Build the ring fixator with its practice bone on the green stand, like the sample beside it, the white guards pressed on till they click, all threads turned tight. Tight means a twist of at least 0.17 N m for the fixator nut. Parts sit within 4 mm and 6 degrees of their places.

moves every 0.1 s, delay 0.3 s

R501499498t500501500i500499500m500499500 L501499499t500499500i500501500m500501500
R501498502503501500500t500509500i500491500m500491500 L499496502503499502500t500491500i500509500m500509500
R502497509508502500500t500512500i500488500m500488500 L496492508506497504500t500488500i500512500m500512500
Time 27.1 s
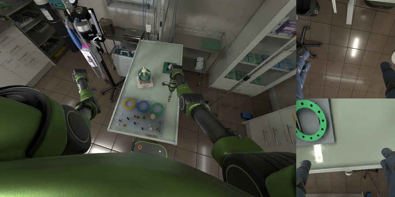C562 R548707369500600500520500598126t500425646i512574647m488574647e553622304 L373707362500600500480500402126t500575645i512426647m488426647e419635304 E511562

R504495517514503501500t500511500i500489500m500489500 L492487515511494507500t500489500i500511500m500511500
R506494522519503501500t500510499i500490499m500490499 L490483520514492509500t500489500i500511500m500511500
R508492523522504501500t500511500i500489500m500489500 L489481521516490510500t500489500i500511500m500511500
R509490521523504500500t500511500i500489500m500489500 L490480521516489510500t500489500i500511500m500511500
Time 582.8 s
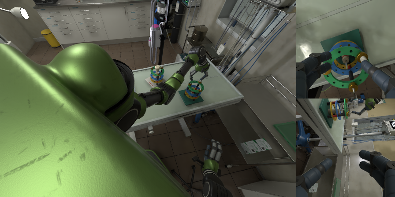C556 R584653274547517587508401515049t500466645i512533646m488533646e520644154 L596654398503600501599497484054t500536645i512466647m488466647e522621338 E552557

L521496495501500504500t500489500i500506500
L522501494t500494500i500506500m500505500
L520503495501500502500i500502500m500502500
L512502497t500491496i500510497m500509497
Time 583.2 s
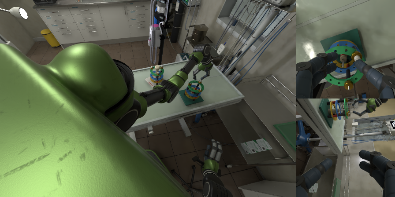C556 R583653273547517587509401515049t500466645i512533646m488533646e519644153 L601652396498600500599502484027t500523646i512480647m488479647e527616338 E552557

Lt500498500i500501500m500503500
Lt500491497i500508498m500507498
L499499499t500502502i500497501m500499501
Lt500502501
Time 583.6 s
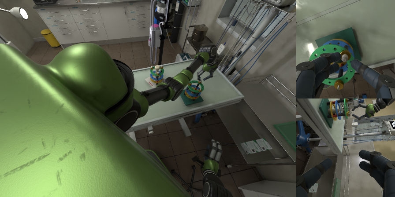C556 R583653273547517587509401515049t500466645i512533646m488533646e519644153 L606653395496600501599504484013t500515644i512486646m488485645e530612338 E552557

L500500499
L499504499
L499508499
L499511499
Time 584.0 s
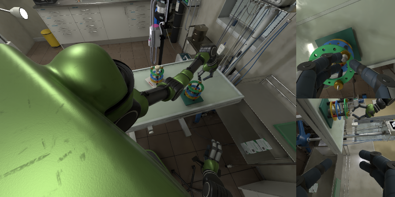C556 R583653273547517587508401515049t500466645i512533646m488533646e519644153 L606653395496600501599504484014t500516645i512485646m488485646e530613338 E552557

L499510499500500499500
L499506499
hold
hold
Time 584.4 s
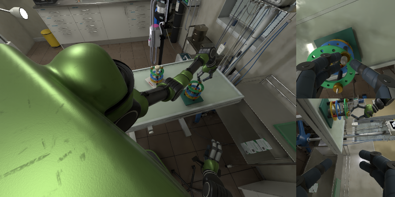C556 R583653273547517587508401515049t500466645i512533646m488533646e519644153 L606656395496600501599504484016t500517645i512484647m488484646e530613337 E552557

Lt500496500i500504500m500503500
Lt500495500i500505500m500504500
Li500505500m500504500
Lt500495500i500505500m500504500
Lt500495500i500505500m500504500
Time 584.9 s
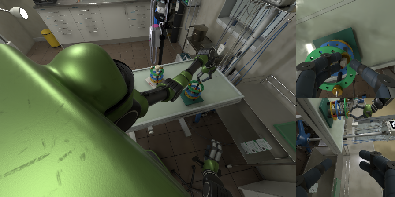C556 R583653273547517587508401515049t500466645i512533646m488533646e519644153 L606657395497600501599503484012t500515645i512486647m488486646e530614337 E552557

Lt500495500i500505500m500504500
Lt500501500i500506500m500505500
Lt500498499i500502499m500501500
Lt500497498i500502498m500501499
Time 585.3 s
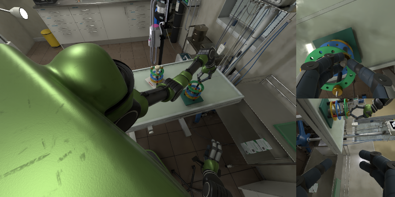C556 R583653273547517587508401515049t500466645i512533646m488533646e519644153 L606657395497600501599503484004t500511646i512490647m488489647e530614337 E552557

L499498499t500495498i500502498m500501499
L499497499t500495499
L499496499t500496499
hold
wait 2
